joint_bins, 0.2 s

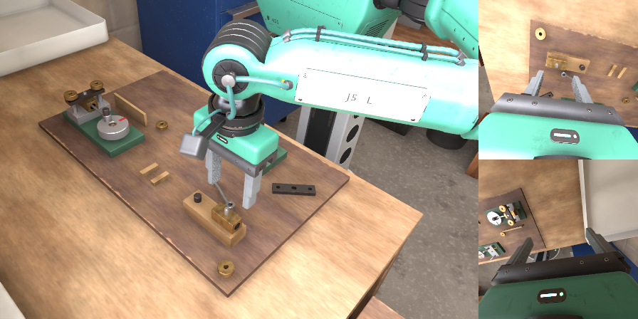R joints 114 58 -94 96 -75 105 -141, 573 -367 285, 0 0 -100, 0 -100 0, 110. L joints 91 50 -90 106 91 -90 62, 570 245 105, 0 -1 -100, 10 -99 1, 59. Torso joints 533. Camera 849 528 518, -53 -52 -67, -73 68 5

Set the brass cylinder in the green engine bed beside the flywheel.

128 128 128 128 128 128 128 255 126 128 128 122 126 130 118 138 128
